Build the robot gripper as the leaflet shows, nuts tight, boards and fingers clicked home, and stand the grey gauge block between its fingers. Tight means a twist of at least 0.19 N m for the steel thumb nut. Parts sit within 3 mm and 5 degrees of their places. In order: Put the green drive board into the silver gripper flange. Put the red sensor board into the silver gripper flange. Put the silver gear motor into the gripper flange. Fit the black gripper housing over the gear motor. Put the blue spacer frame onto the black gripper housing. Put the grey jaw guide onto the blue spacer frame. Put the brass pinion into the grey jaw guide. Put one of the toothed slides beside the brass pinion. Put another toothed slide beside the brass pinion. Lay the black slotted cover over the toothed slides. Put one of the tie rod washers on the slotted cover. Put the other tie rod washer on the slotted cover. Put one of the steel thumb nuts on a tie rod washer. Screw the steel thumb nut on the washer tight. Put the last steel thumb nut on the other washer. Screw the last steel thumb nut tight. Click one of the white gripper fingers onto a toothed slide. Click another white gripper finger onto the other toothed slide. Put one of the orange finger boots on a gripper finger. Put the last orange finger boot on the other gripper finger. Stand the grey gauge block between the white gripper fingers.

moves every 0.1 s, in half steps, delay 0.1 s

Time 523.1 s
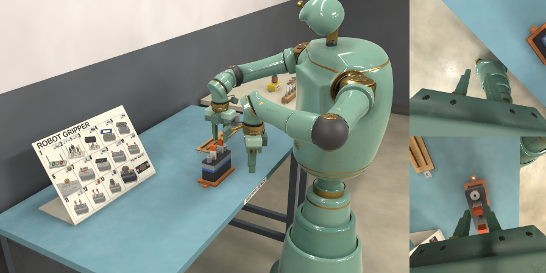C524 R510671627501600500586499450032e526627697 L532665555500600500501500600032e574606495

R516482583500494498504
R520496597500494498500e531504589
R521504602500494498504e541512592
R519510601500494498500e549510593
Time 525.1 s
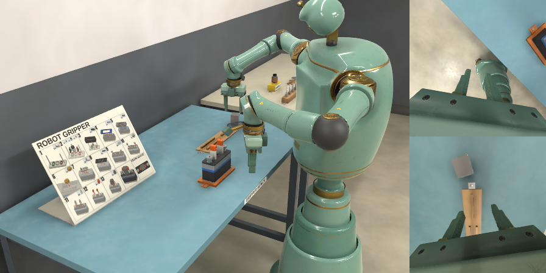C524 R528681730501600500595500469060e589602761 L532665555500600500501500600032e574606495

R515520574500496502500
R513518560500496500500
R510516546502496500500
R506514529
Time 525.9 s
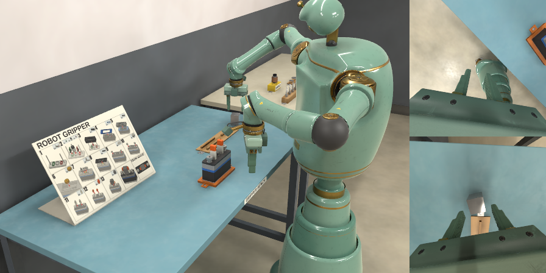C524 R532688751500600500596500474060e594597761 L532665555500600500501500600032e574606495

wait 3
R500506500
R500516502
R499528504
R499536504
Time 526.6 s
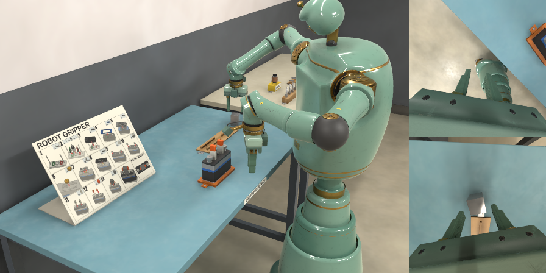C524 R532690751500600500596500474060e593598761 L532665555500600500501500600032e574606495

R500536502
R500532500
R500524500
R500516500
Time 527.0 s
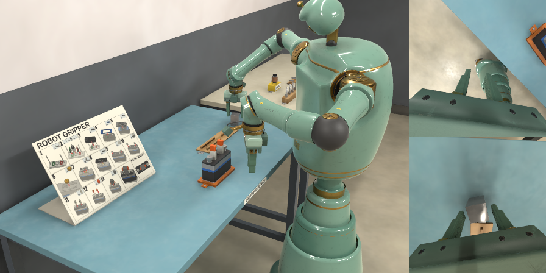C524 R532698752500600500596500474060e591602761 L532665555500600500501500600032e574606495

hold
hold
hold
R502498500500500500469
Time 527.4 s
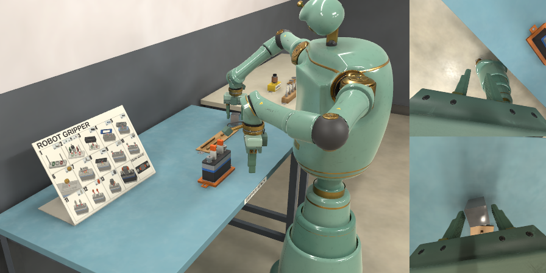C524 R532700752500600500596500474060e590603761 L532665555500600500501500600032e574606495

hold
R500500500
hold
hold
hold
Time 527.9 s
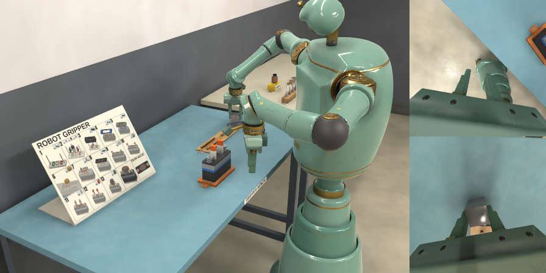C524 R532700752500600500596500474041e590603761 L532665555500600500501500600032e574606495

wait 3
R500502500
hold
hold
R500492500
R501480496
R496466481
R493456461500502500500
R488452434500504500500
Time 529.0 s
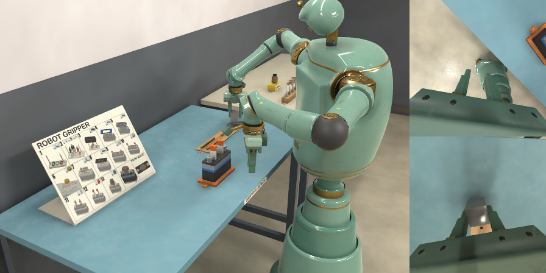C524 R531696750500600500596500474041e591601761 L532665555500600500501500600032e574606496

R483454413498506500500
R480458405498506500500
R480462401500506500500
R481466399500506500500
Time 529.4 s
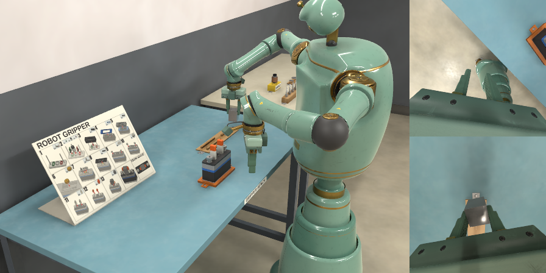C524 R528686733500600500595500470041e589603761 L532665555500600500501500600032e574606496

R479466397498506500500
R481468397498506500500
R479468397500506500500e427556471
R479468398500506500500
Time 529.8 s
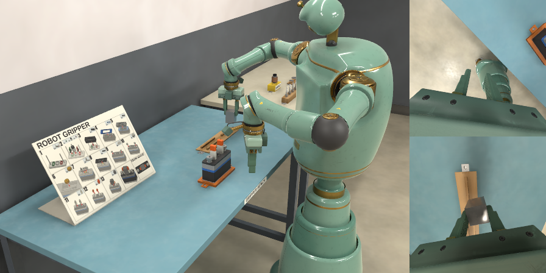C524 R524679711500600500594500466040e578615758 L532665555500600500501500600032e574606496

R479468397500506500500
R481472397500506500500
R481472397500506500500
R481472399498506500500
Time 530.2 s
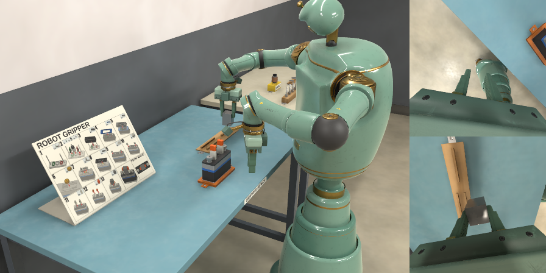C524 R519672688500600500592500462040e560624748 L532665555500600500501500600032e574607496

R481472397498506500500
R481474397500506500500
R479474397500506502500
R479474397498506502500
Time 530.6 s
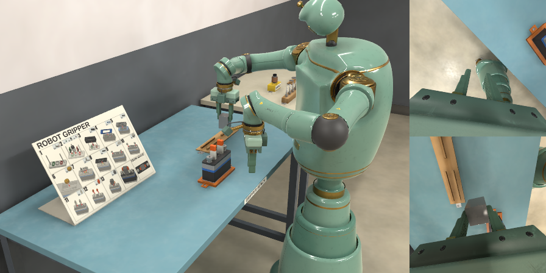C524 R515666666501600501591500457040e541624732 L532665555500600500501500600032e574607496

R481476397498506502500e445488410
R481478397498506502500e452488403
R481478399498506502500e460484404
R482482407498506502500e471486414
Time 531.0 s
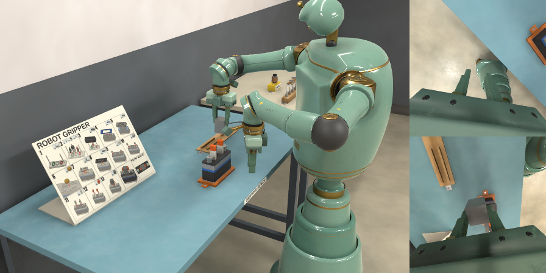C524 R511661643500600500588500453040e529620712 L532665555500600500501500600032e574607496

R484488417e480490421
R488492432498504500500e486494434
R490496448
R492502469498502502500
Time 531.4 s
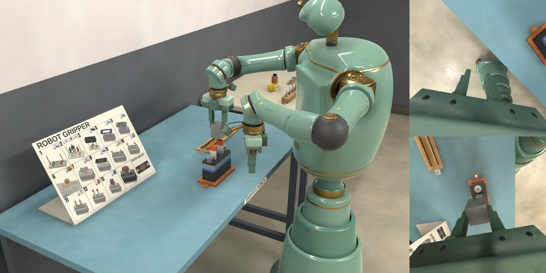C524 R507658625501600500587500450040e523617694 L532665555500600500501500600032e574607496

R496506483
hold
R500500498500500500500
hold
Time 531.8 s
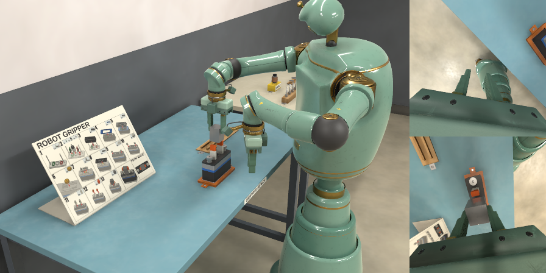C524 R506659620500600500586500450040e523618690 L532665555500600500501500600032e574607495

hold
hold
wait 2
R502502502502500498500
R500504502504502497500
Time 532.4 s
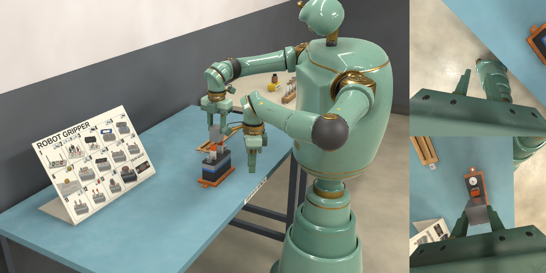C524 R506659620500600500586500449040e523618689 L532665555500600500501500600032e574607495

R498506500506502497500
R500506500504500497500
R502506500
R502506500
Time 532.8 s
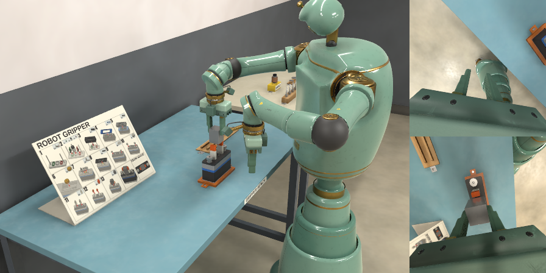C524 R506661620503600504586499449040e523617688 L532665555500600500501500600032e574607495

R500506500
R500506500
R502504500
R502506500
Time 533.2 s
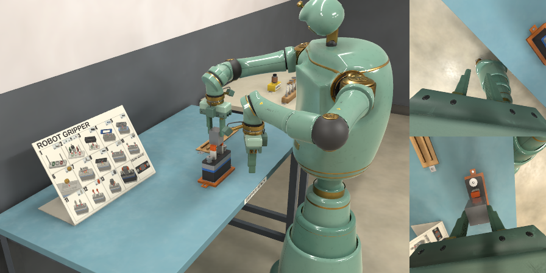C524 R506662620503600503586499449040e523618687 L532665555500600500501500600032e574607495

hold
R500506500502500498500
hold
hold
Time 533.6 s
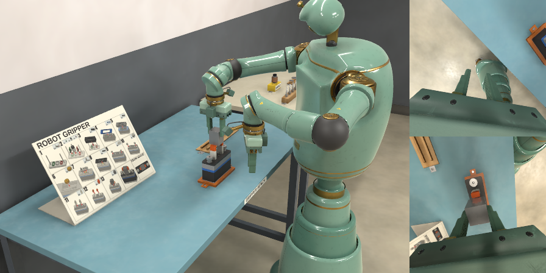C524 R506662620503600504586499449040e523618687 L532665555500600500501500600032e574607495

R502504500
R502502502
R498502502
hold
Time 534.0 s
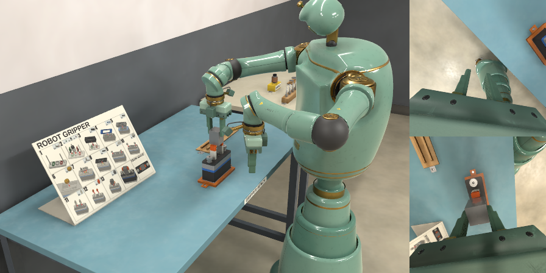C524 R506662620503600504586499449040e523618687 L532665555500600500501500600032e574607495

R500502498
R504502497
R504502501
R503502506
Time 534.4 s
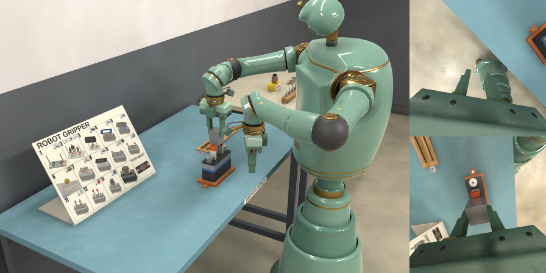C524 R506662620503600504586500449040e523618687 L532665555500600500501500600032e574607495

R499502504
R496502498
R498504498
R502506500
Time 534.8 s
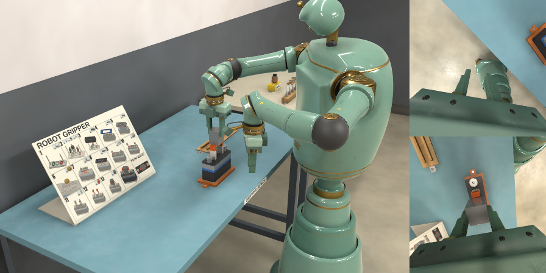C524 R506662620503600504586499449040e523618687 L532665555500600500501500600032e574607495

hold
hold
hold
R502504500
R502500500
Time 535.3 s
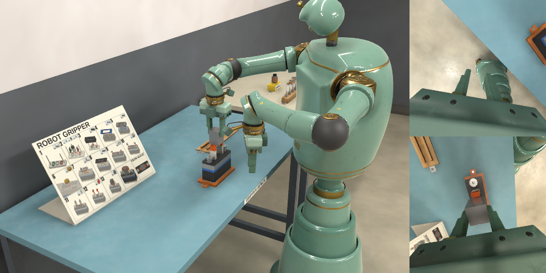C524 R506662620503600504586499449040e523618687 L532665555500600500501500600032e574607495

R502494500
R502486500
R500478500
R500480500
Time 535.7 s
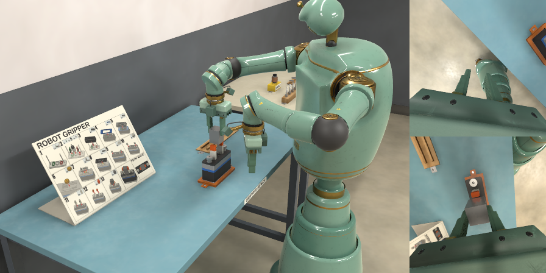C524 R506660620503600504586499449040e523617687 L532665555500600500501500600032e574607495

R502486500
R502492500
hold
hold
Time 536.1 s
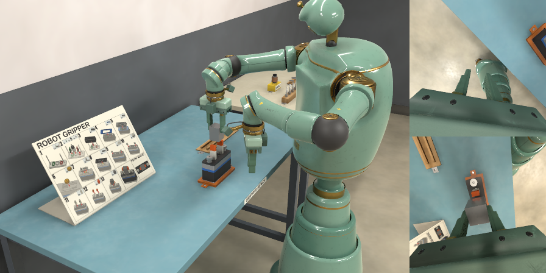C524 R506658620503600504586499449040e522614687 L532665555500600500501500600032e574607495

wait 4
R500506500e502514500
R500512500
R500514500
R502512500
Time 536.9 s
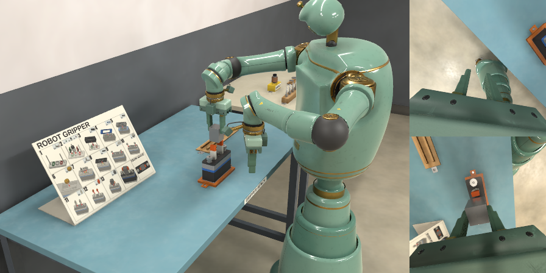C524 R506659620503600504586499449040e522616687 L532665555500600500501500600032e574607495

R502508500
R502506502
R500506502
R500504500
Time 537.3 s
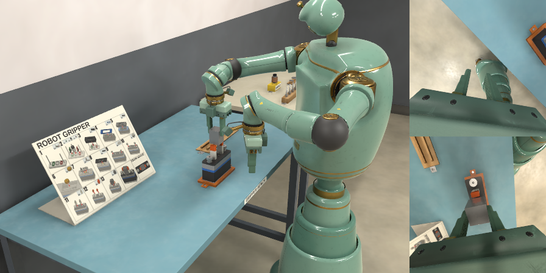C524 R506662620503600504586499449040e523618687 L532665555500600500501500600032e574607495

R502504500
R502504500
hold
hold
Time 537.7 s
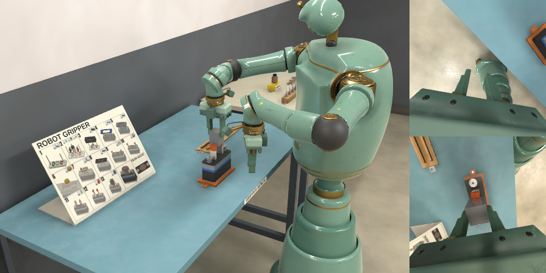C524 R506663620503600504586499449040e523619687 L532665555500600500501500600032e574607495

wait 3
R502498500
hold
hold
R502506502
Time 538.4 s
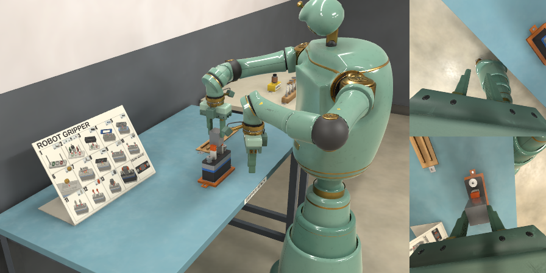C524 R506663620503600504586499449040e523619687 L532665555500600500501500600032e574607495

R502514502
R502524500
R502530500
R502534500
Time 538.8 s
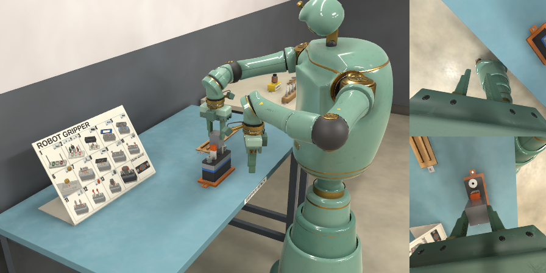C524 R506666620503600504586499449040e523621687 L532665555500600500501500600032e574607495

R502534502
R502528502
R502522500e508524499
R502514500
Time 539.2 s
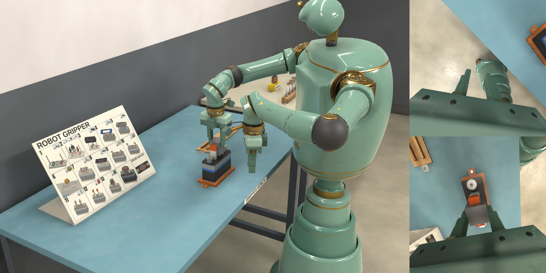C524 R506674620503600504586499449040e525626687 L532665555500600500501500600032e574607495

R502510500
hold
hold
hold
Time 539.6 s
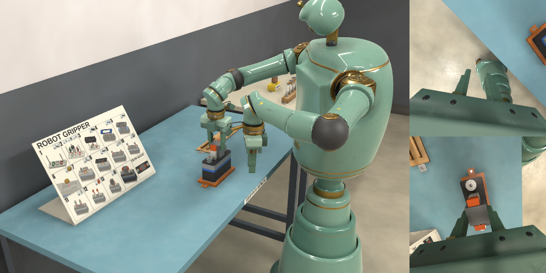C524 R507676620503600504586499449040e526629687 L532665555500600500501500600032e574606495

R500500500500500500511
hold
hold
hold
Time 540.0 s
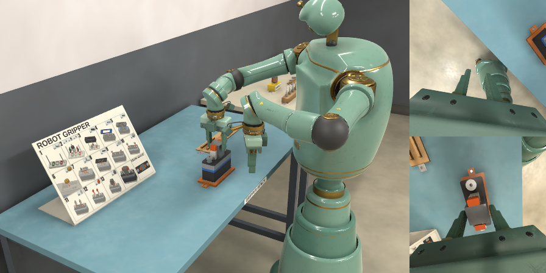C524 R506676620503600504586499449051e526629687 L532665555500600500501500600032e574606495

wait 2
R502490500
R502480500
R500464502
R499448508
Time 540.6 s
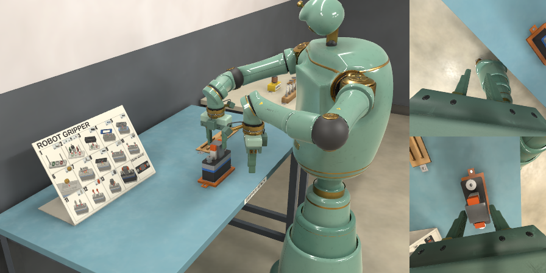C524 R507673620503600504586499449051e525628687 L532665555500600500501500600032e574606495

R498440530
R495440554
R493446574
R493454586e509474572
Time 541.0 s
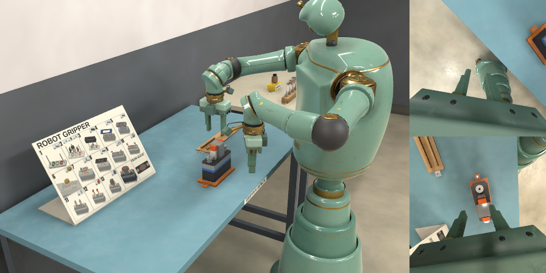C524 R506661628503600504586500449051e523618693 L532665555500600500501500600032e574606495

R493464590500500498500
R493472588
R494478582
R493486572
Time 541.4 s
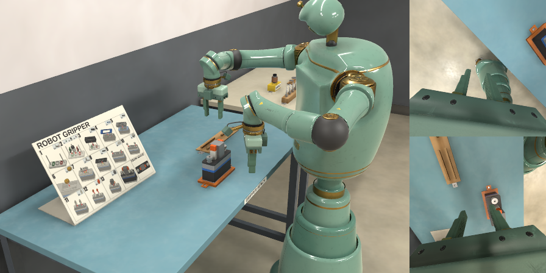C524 R504654647503600504586499449051e527613710 L532665555500600500501500600032e574607495

R495494558
R496500546
R498506530
R500508514e505514507
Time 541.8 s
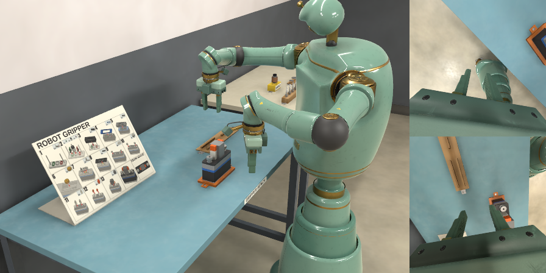C524 R502653659503600504586499449051e531612720 L532665555500600500501500600032e574607495

R499506504
R500502500
hold
hold
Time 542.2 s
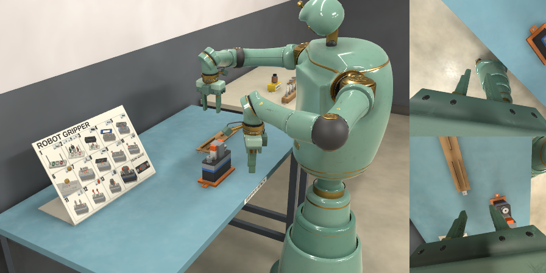C524 R502654660503600504586499449051e532614721 L532665555500600500501500600032e574607495

hold
hold
hold
hold
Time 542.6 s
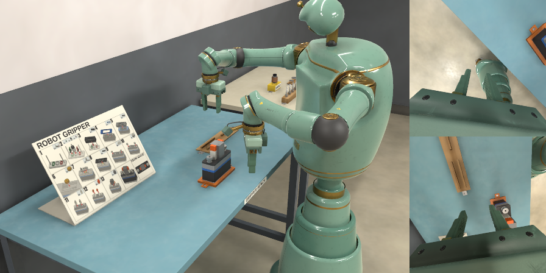C524 R502654660503600504586499449051e532614721 L532665555500600500501500600032e574607495

hold
hold
hold
hold
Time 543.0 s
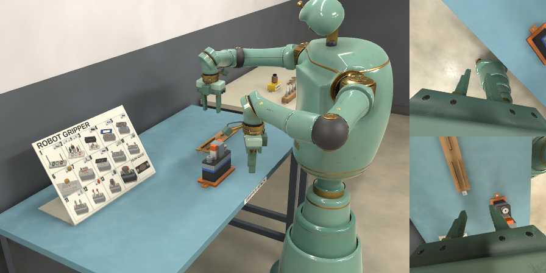C524 R502654660503600504586499449051e532614721 L532665555500600500501500600032e574607495

done
